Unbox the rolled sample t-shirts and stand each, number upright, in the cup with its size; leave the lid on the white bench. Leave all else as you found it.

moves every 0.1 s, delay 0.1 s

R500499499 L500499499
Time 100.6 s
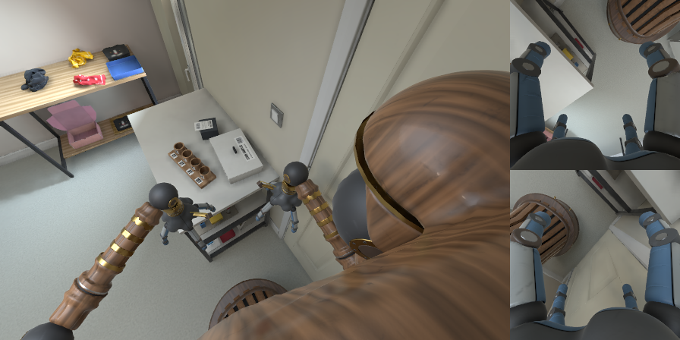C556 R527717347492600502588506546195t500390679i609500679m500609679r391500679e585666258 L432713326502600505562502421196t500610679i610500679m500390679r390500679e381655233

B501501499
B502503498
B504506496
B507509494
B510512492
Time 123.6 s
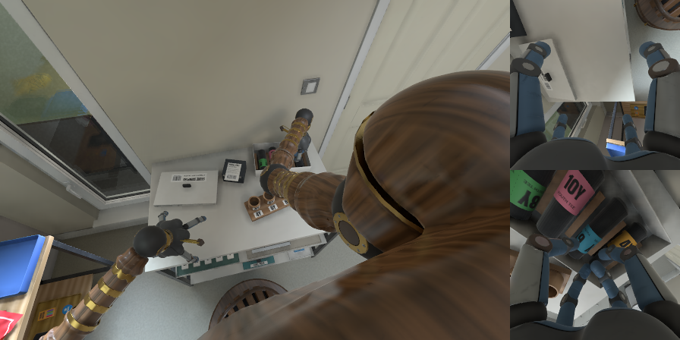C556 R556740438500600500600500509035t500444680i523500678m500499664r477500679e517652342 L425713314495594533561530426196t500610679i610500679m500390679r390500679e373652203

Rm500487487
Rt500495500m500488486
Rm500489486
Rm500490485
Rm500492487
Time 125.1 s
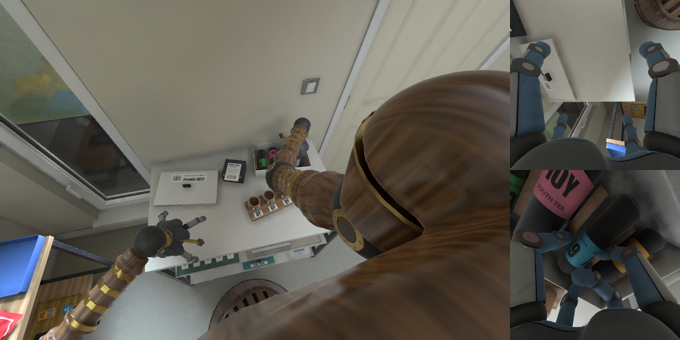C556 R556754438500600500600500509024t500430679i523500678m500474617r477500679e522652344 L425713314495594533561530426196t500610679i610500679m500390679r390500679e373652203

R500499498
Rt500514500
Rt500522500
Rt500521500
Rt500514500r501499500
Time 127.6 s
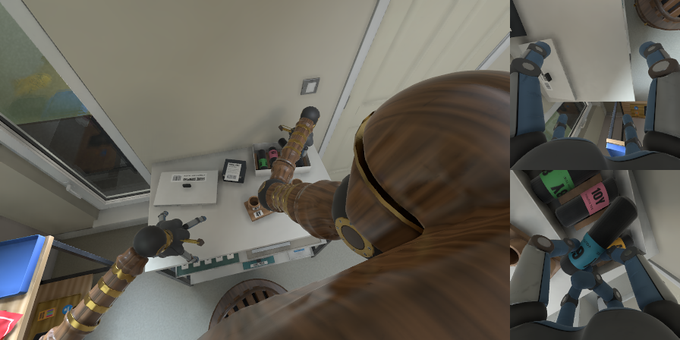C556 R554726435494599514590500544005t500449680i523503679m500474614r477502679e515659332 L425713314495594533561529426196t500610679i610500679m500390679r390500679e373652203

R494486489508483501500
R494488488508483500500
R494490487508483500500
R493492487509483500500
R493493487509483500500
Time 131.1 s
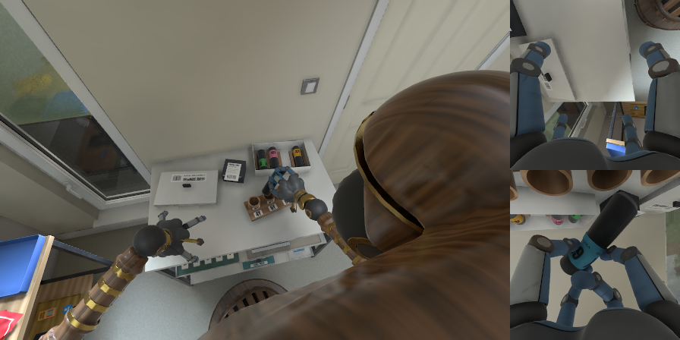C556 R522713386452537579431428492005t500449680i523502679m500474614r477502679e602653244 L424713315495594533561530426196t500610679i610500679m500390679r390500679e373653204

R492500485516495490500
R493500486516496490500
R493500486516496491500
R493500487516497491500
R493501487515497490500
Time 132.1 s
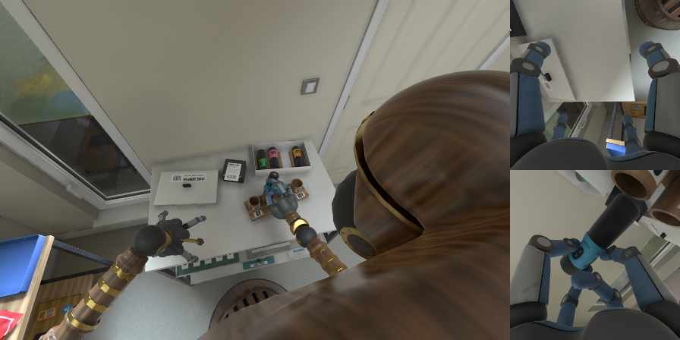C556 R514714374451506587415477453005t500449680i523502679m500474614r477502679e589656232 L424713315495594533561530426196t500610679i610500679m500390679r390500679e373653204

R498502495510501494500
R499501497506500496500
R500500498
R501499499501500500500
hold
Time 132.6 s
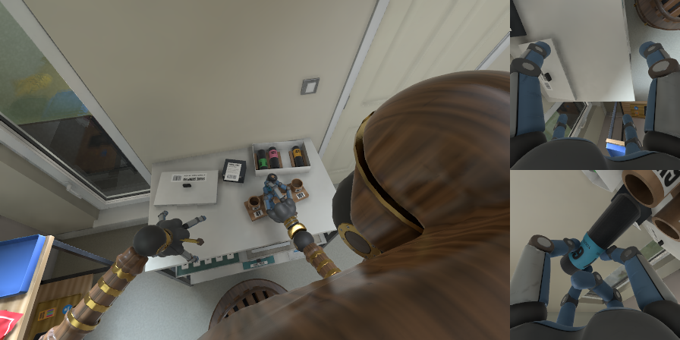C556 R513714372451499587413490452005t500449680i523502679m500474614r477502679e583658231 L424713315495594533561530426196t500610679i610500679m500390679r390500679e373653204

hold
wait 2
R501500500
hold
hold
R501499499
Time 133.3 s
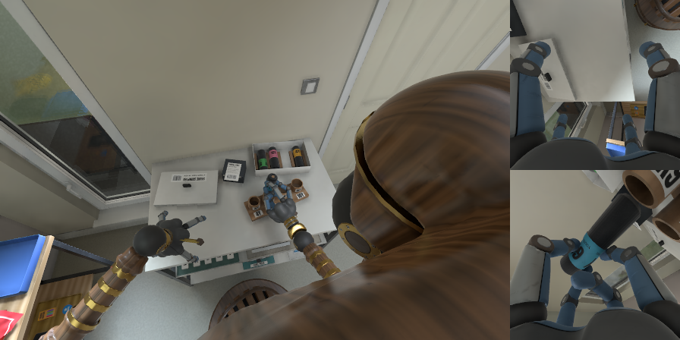C556 R513714372452499587413490452005t500449680i523502679m500474614r477502679e583658231 L424713315495594533561530426196t500610679i610500679m500390679r390500679e373653204

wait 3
R500503500500500498500
R500507500500500496500
R500511500499500496500
R500516500499499497500
R500519500500499498500e499506510
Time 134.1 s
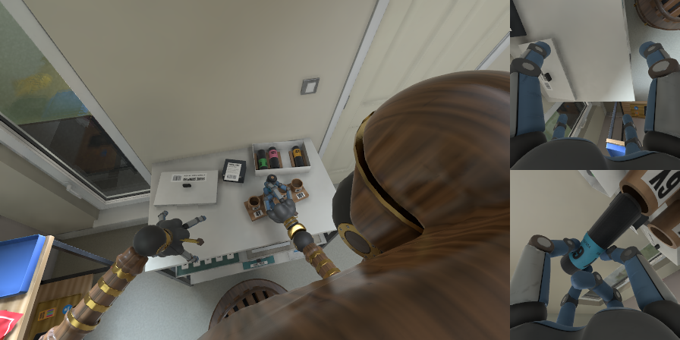C556 R513717372452502587413494452005t500449680i523502679m500474614r477502679e582658231 L424713315495594533561530426196t500610679i610500679m500390679r390500679e373653204

R500521499e496506510
R500519499e494506509
R500517499e494506508
R501513499e496504506
R500507499e498502504
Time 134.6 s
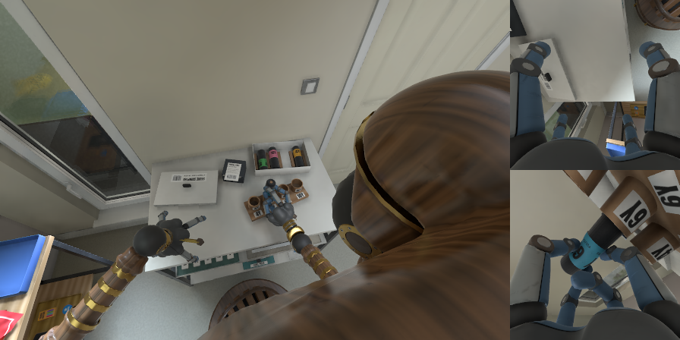C556 R513728372451502587413495451005t500449680i523502679m500474614r477502679e580662236 L424713315495594533561530426196t500610679i610500679m500390679r390500679e373653204

Re499501502
hold
R501500499
hold
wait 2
Rt500481499
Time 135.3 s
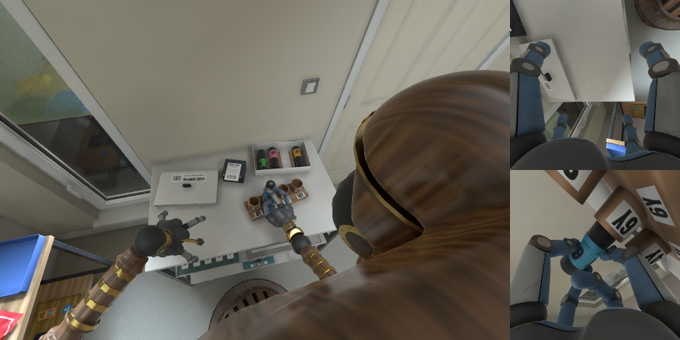C556 R513730372451503587413495451005t500450680i523502679m500474614r477502679e580662237 L424713315495594533561530426196t500610679i610500679m500390679r390500679e373653204

hold
hold
hold
hold
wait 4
R502498494
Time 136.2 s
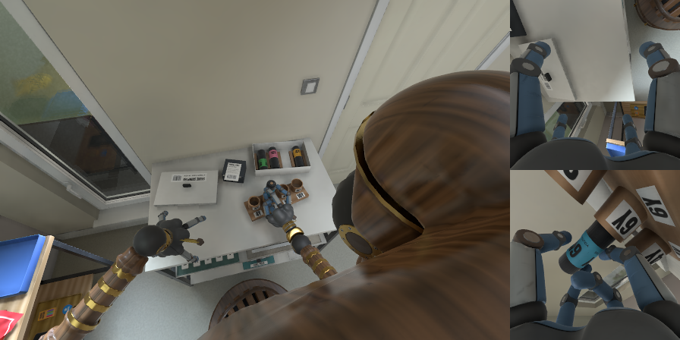C556 R513730372451503587413495451024t500431679i523500679m500474614r477500679e580662237 L424713315495594533561530426196t500610679i610500679m500390679r390500679e373653204

R504496488499500500500
R507491482495501499500
R510485479490502497500
R516481483486502496500
R520479491484503496500
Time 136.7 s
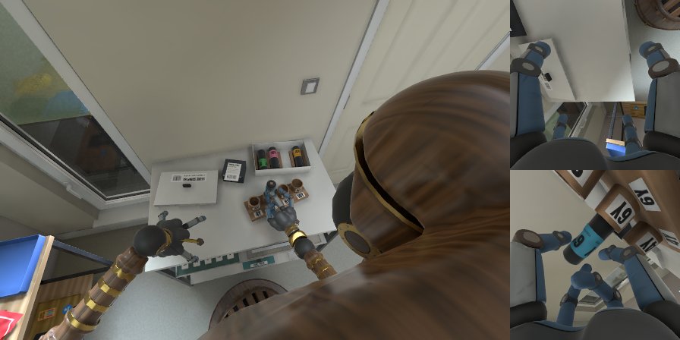C556 R516726364453514587412493453024t500431679i523500679m500474614r477500679e586654225 L424713315495594533561530426196t500610679i610500679m500390679r390500679e373653204

R521479502483504495500
R520480511483506494500
R518484522483507493500
R515490530484508492500
R509496537485508492500e477527523
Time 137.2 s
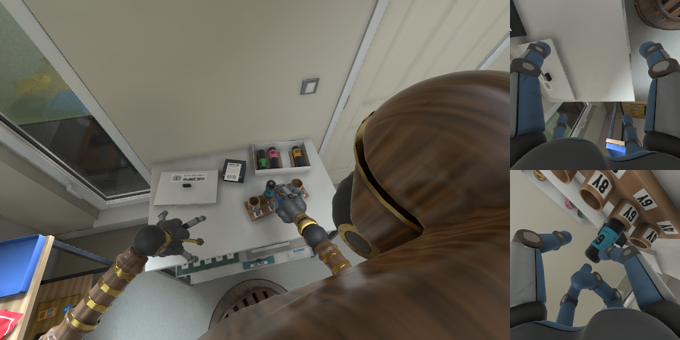C556 R526718369463543583407489464024t500431679i522500679m500474614r477500679e592648223 L424713316495594533561530426196t500610679i610500679m500390679r390500679e373653204

R504500542485509491500e468535534
R500503544486509490500e469537546
R498505545487509490500
R497507544488508491500
R495508542488506491500
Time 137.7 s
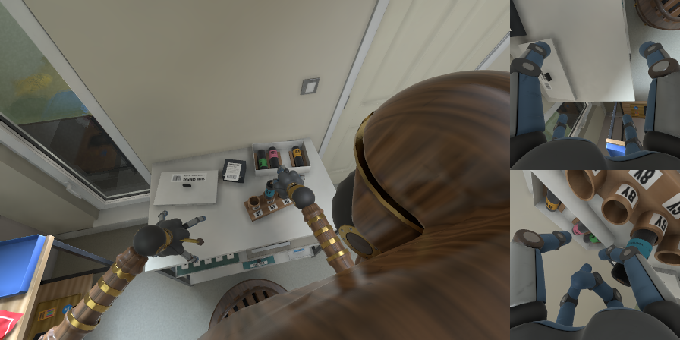C556 R529719393486570570402498482024t500431679i522500679m500474614r477500679e573668249 L424713315495594533561530426196t500610679i610500679m500390679r390500679e373653204

R494509540488505492500
R494510538488505493500
R493510537488504494500
R493510536488503495500
R494510535487502496500
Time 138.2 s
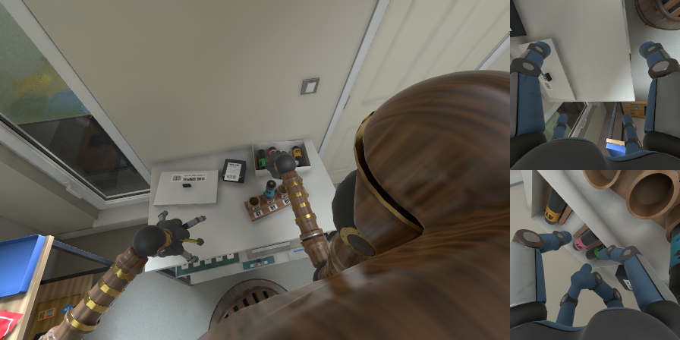C556 R527725412500583555401507489024t500431679i522500679m500474614r477500679e553676272 L424713315495594533561530426196t500610679i610500679m500390679r390500679e373653203

R493511534487501497500
R492511535487501498500e455490561
R493511536486501499500e465484566
R494511537485501500500e475478571
R494511535485501501500e485474570
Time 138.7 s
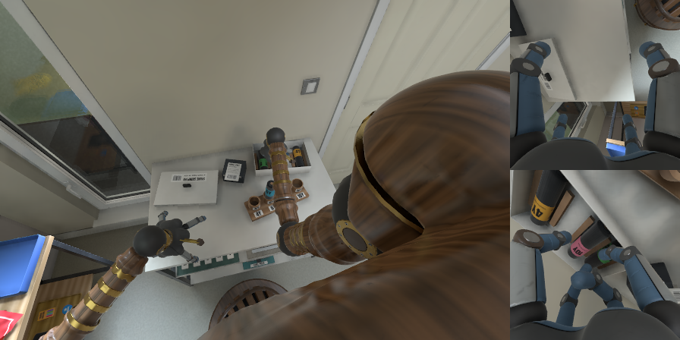C556 R523733433504595530401507489024t500431679i522500679m500474614r477500679e527670312 L425713315495594533561530426196t500610679i610500679m500390679r390500679e374652203

R495510532486501502500e492470567
R496508528486502502500e497466564
R496507523488502502500
R497505517491501502500
R497502509495501502500
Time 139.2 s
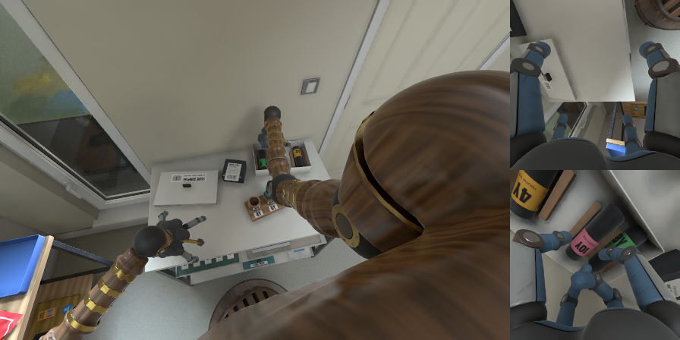C556 R520739447501600505400502491024t500431679i522500679m500474614r477500679e525656339 L425713314495594533561530426196t500610679i610500679m500390679r390500679e373652202

R499499503498501501500
R500499499
hold
hold
hold
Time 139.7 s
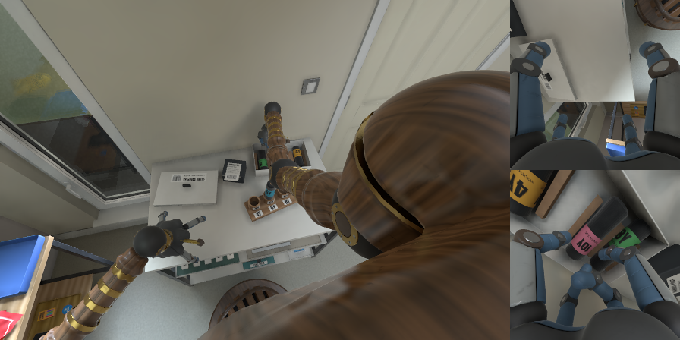C556 R520740449500600500400500492024t500431679i522500679m500474614r477500679e525651346 L425713314495594533561530426196t500610679i610500679m500390679r390500679e373652203

hold
hold
R499498498
hold
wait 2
R500502499
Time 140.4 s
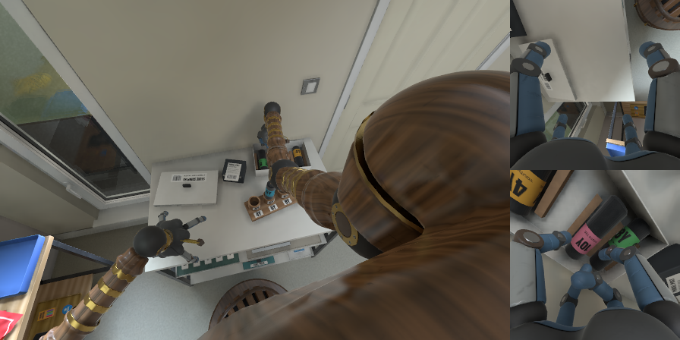C556 R519740449500600500400500492024t500431679i522500679m500474614r477500679e524651346 L425713314495594533561530426196t500610679i610500679m500390679r390500679e373652203

R500507499
R500514499
R499520498
R499522498500499500500
R499521498
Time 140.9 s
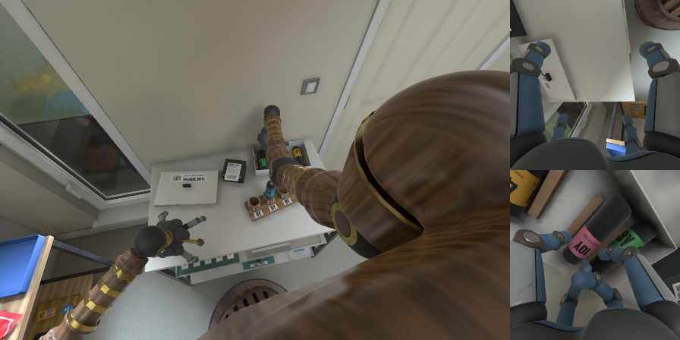C556 R519746449500600500400500492024t500431679i522500679m500474614r477500679e525649348 L425713314495594533561530426196t500610679i610500679m500390679r390500679e373652203

R500515499
R500508499
R500503498
hold
hold
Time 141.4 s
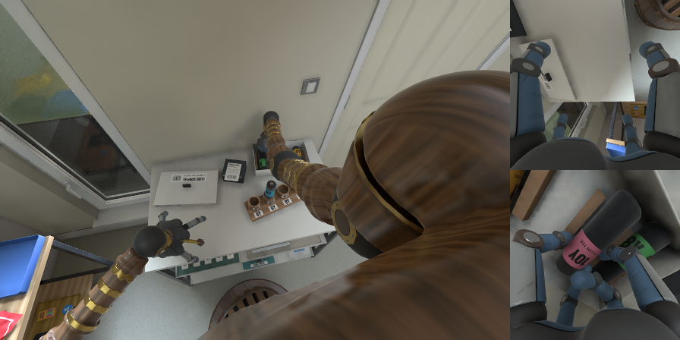C556 R519754449500600500400500491024t500431679i522500679m500474614r478500679e526646351 L425713314495594533561530426196t500610679i610500679m500390679r390500679e373652202

Rt500520500r501500500
hold
Rt500522498
R499499498t500526495
Rt500512498r501496500
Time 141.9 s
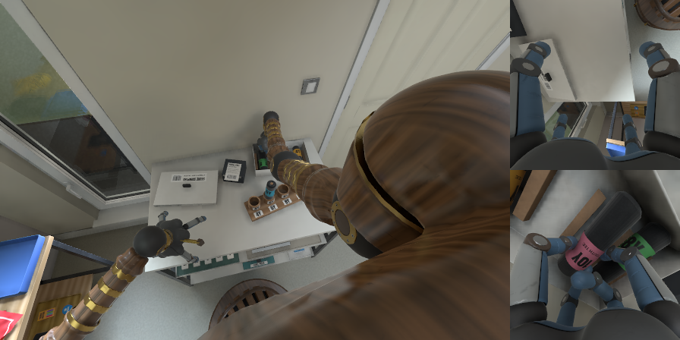C556 R519754449500600500400500491010t500445680i523502679m500474614r478502679e526647351 L425713314495594533561530426196t500610679i610500679m500390679r390500679e373652203

Rt500504499r501493500
Rt500501499r501490499
Rt500502499r501487499
Rr501488498
hold
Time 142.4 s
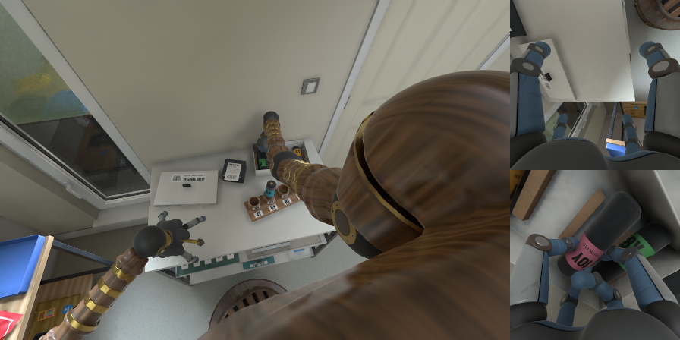C556 R519754449500600500400500491010t500445680i523502679m500474614r477498679e526647351 L425713314495594533561530426196t500610679i610500679m500390679r390500679e373652203

Rr501496499
Rr501502500
Rr501503500
Rr501502500
R500494498
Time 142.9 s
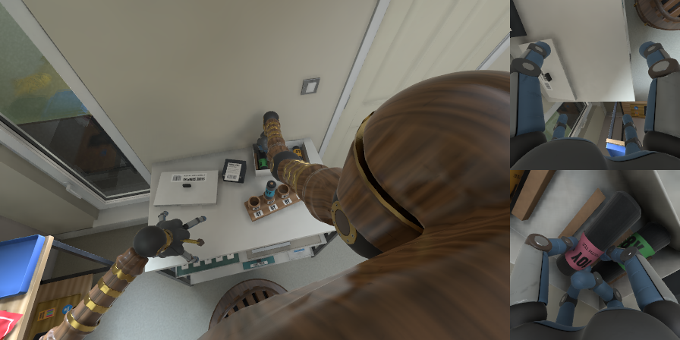C556 R519754449500600500400500491010t500445680i522502679m500474614r477500679e526647351 L425713314495594533561530426196t500610679i610500679m500390679r390500679e373652203

R500484498
R500474499502500499500
R500467499506500498500
R500465497508500498500r500499500
R501466494512500497500
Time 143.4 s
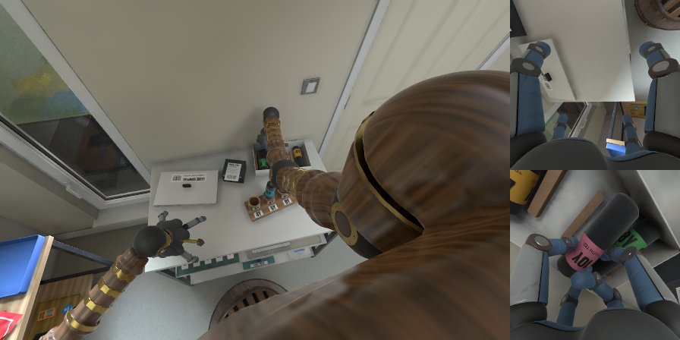C556 R519744449501600504400501491009t500446680i523502679m500474614r477501679e525653344 L425713314495594533561529426196t500610679i610500679m500390679r390500679e373652202

R502468491515500496500
R503472488517500495500
R504475487518501495500
R504479486519501496500
R504482486519501497500
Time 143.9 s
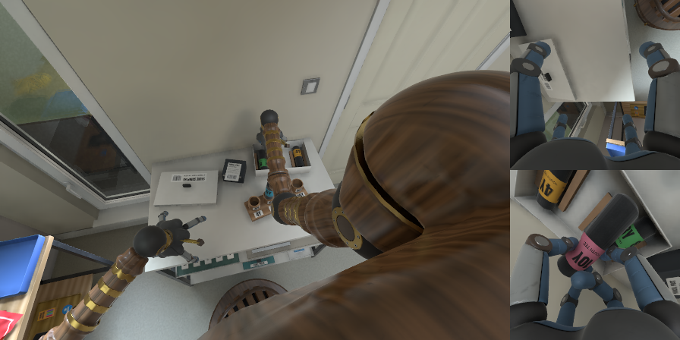C556 R520728446508595532401511493009t500446680i523502679m500474614r477502679e527667320 L425713314495594533561529426196t500610679i610500679m500390679r390500679e373652203

R505485485519502498500
R505488483519502499500
R507490481519502501500
R509491479520501502500
R512492476519500503500
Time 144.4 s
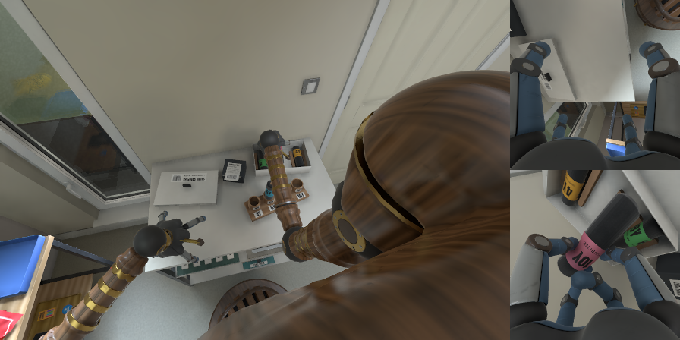C556 R523719438512575565401514502009t500446680i523502679m500474614r477502679e538676288 L425713315495594533561529426196t500610679i610500679m500390679r390500679e373653203

R514494473519499505500
R516495470518497507500
R518496467517495507500
R521497464517494508500
R522498462516493508500
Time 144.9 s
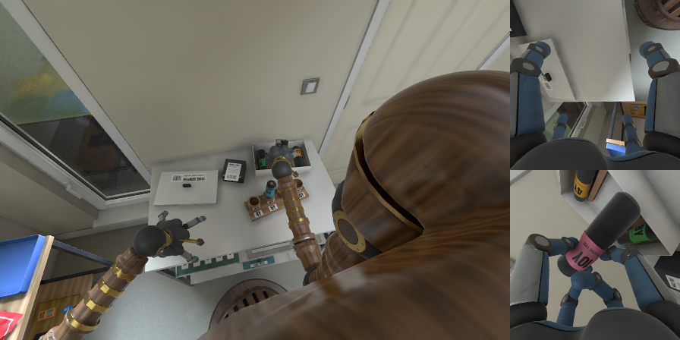C556 R530715425503554584400504501009t500446680i523502679m500474614r477502679e550676264 L425713315495594533561529426196t500610679i610500679m500390679r390500679e373653203

R523498461516491508500
R525499461515490508500
R526500462515489507500
R525500464515488506500
R522500468515488506500
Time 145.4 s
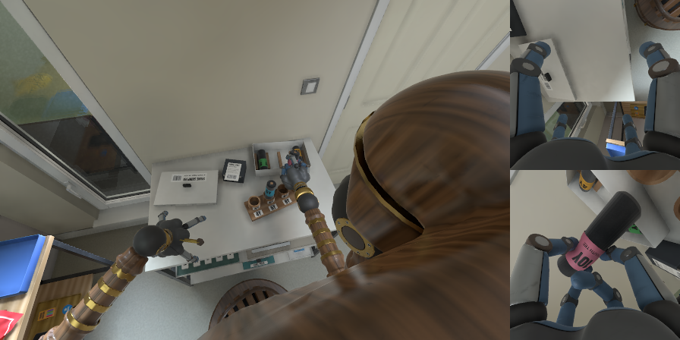C556 R542714403479524595402491481008t500446680i523502679m500474614r477502679e580663239 L424713315495594533561530426196t500610679i610500679m500390679r390500679e373653204

R519501472515488505500
R515502477513489504500
R510502483510491503500
R505501490507494502500
R502501494
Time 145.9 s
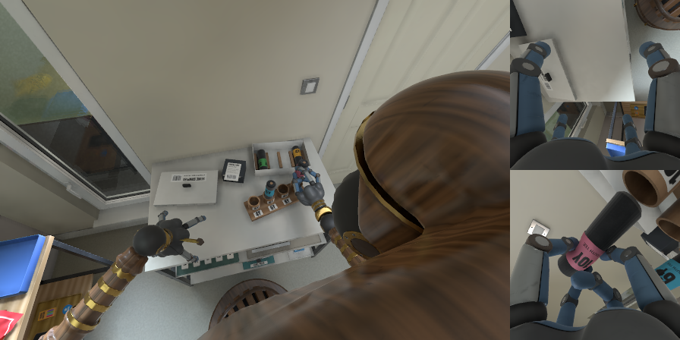C556 R550714391460501592409490460008t500446680i523502679m500474614r477502679e595656241 L424713315495594533561530426196t500610679i610500679m500390679r390500679e373653204

R501500497
R500499499501500500500
R500499499
hold
hold
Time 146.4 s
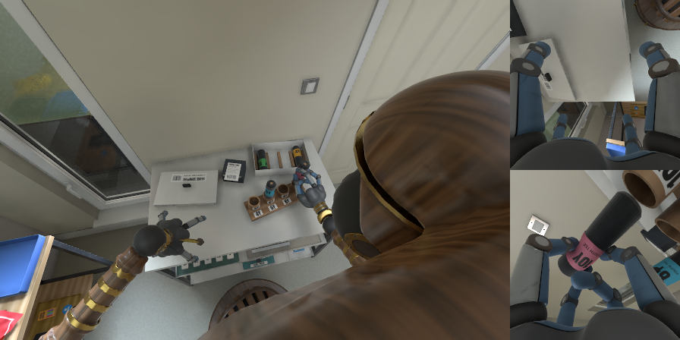C556 R550714390459499591409490459008t500446680i523502679m500474614r477502679e595656241 L424713315495594533561530426196t500610679i610500679m500390679r390500679e373653204

R500501499500500498500
R499504500499500496500
R498509500498500495500
R498513500498500495500
R499518500
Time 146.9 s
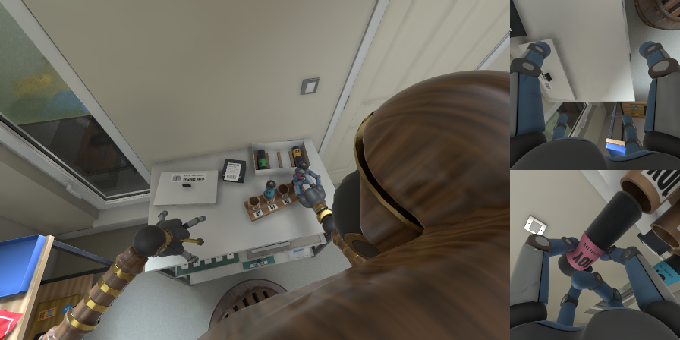C556 R550718390459503591409495459008t500446680i523502679m500474614r477502679e594657242 L424713315495594533561530426196t500610679i610500679m500390679r390500679e373653204

R500521499
R500520499
R500519499
R500514499
R500509499
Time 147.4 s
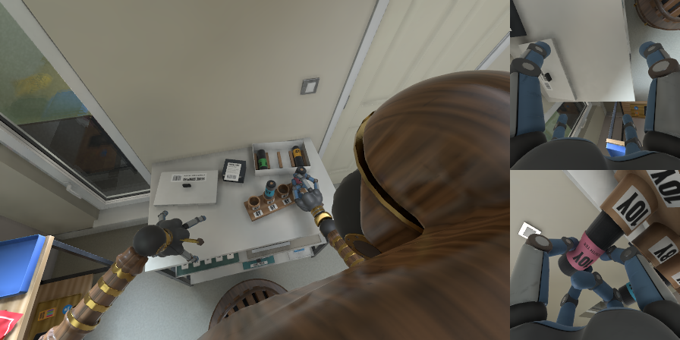C556 R549729390459504591409496459008t500446680i523502679m500474614r477502679e590660246 L424713315495594533561530426196t500610679i610500679m500390679r390500679e373653204

R501504499
hold
hold
Rt500496499
Rt500484499
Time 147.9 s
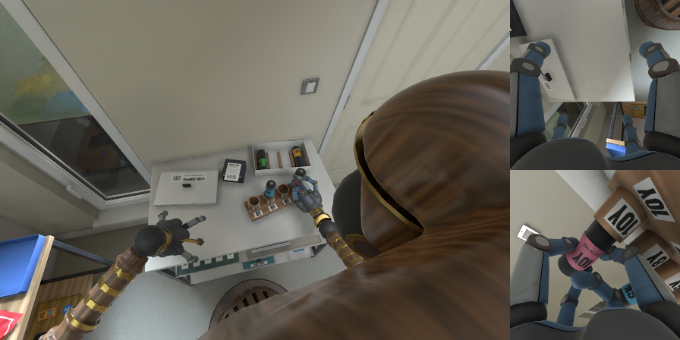C556 R550730390459504591409496459009t500446680i523502679m500474614r477502679e590661247 L424713315495594533561530426196t500610679i610500679m500390679r390500679e373653204

hold
hold
hold
hold
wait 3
R501498493
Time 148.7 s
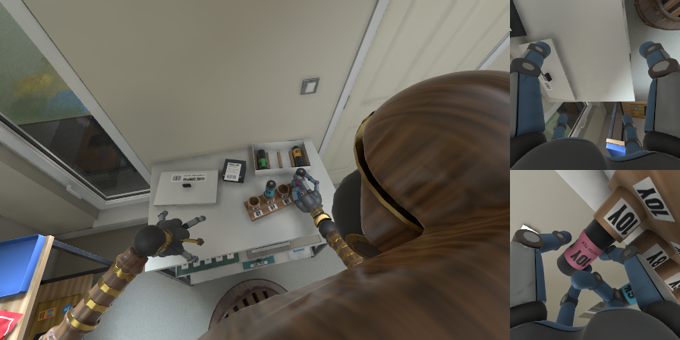C556 R550730390459504591409496459024t500430679i522501679m500474614r477500679e590661247 L424713315495594533561530426196t500610679i610500679m500390679r390500679e373653204

R502496487
R505491481496502498500
R507484478491504497500
R504478482487506497500
R499474490485508496500
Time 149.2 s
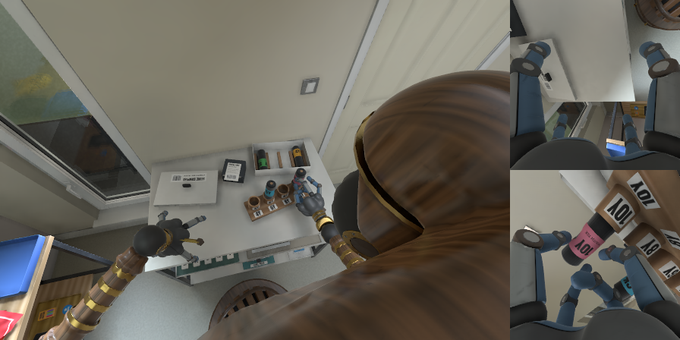C556 R552727383462512592407496463024t500430679i522500679m500474614r477500679e592656237 L424713315495594533561529426196t500610679i610500679m500390679r390500679e373653204

R494471499485508495500
R490471507485508494500
R484474513484508494500
R481478518484508493500
R478485523484507493500
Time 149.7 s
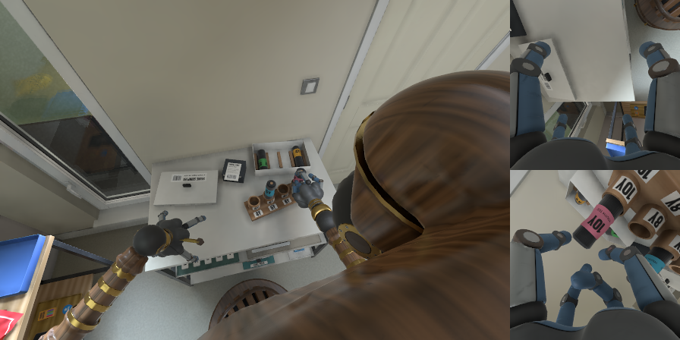C556 R548714384479541589402496479024t500430679i522500679m500474614r477500679e589652227 L424713316495594533561530426196t500610679i610500679m500390679r390500679e373653204

R476493527484506493500
R474500528484505493500
R473505529484505493500
R474509529484504494500
R474512528484503495500
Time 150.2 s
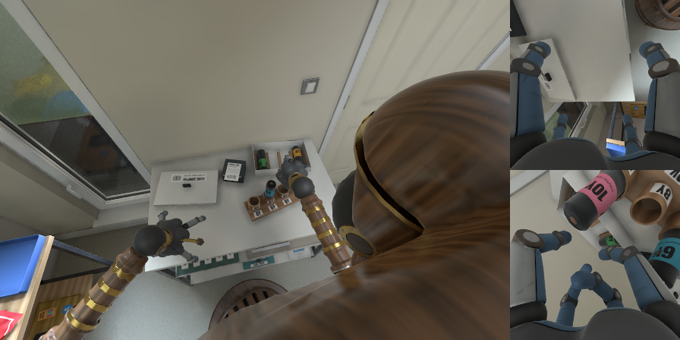C556 R534712400496569572401505490024t500430679i522500679m500474614r477500679e570671254 L424713315495594533561530426196t500610679i610500679m500390679r390500679e373653204

R475514528484503496500
R475516527484502496500
R476518527484501497500
R476519527484500498500
R477519526483500499500
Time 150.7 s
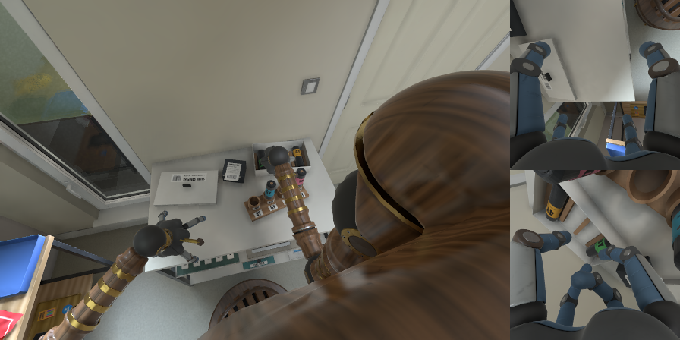C556 R520722415503587549401508491024t500430679i522500679m500474614r477500679e542677284 L424713315495594533561530426196t500610679i610500679m500390679r390500679e373653203

R477520526483501500500
R479520526483501501500
R480519524483501501500
R482518522483501501500
R485515519485501502500
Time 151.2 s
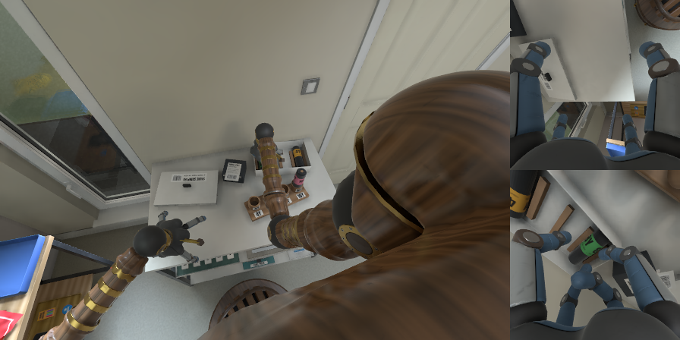C556 R508734428502598518401504490024t500430679i522500679m500474614r477500679e518667315 L425713315495594533561530426196t500610679i610500679m500390679r390500679e374652203

R488512515488502502500
R493507509492501501500
R497502504496500500500
R499500500
R500499499500501500500
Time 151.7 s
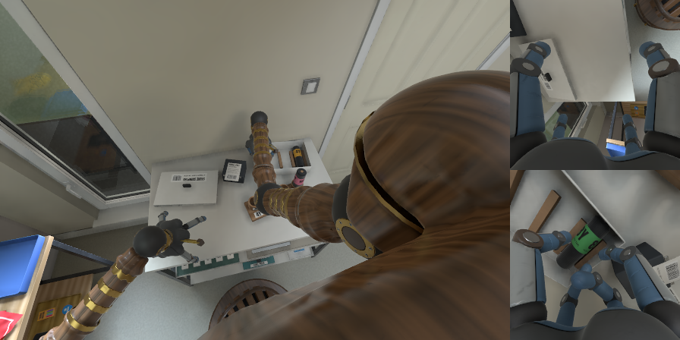C556 R504740433500600500400500491024t500430679i522500679m500474614r477500679e512659329 L425713314495594533561530426196t500610679i610500679m500390679r390500679e374652202

R500499499
hold
hold
hold
R501502499
R500507498
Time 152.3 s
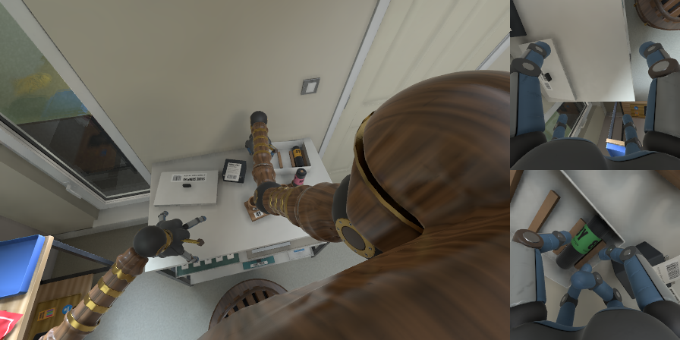C556 R503740433500600500400500491024t500430679i522500679m500474614r477500679e512659329 L425713314495594533561529426196t500610679i610500679m500390679r390500679e374652203

R500514498
R500520498
R501522498
R500522497
R500516497
